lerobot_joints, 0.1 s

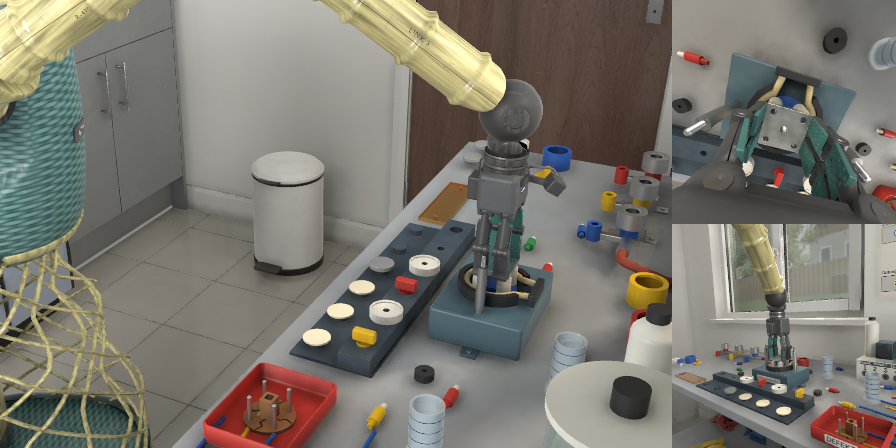R joints 129 9 4 76 -11 -53 26, 901 -300 108, 1 0 -100, -41 -91 0, 54. Torso joints 553. Camera 680 -1482 747, -1 90 -45, 100 2 1
{"j1.pos": 129.1, "j2.pos": 9.3, "j3.pos": 3.6, "j4.pos": 76.0, "j5.pos": -10.9, "j6.pos": -52.8, "j7.pos": 26.0, "grip.pos": 48, "t1.pos": 553.5}

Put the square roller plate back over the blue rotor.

{"j1.pos": 128.8, "j2.pos": 9.3, "j3.pos": 3.6, "j4.pos": 76.0, "j5.pos": -10.9, "j6.pos": -52.6, "j7.pos": 25.9, "grip.pos": 41, "t1.pos": 553.5}
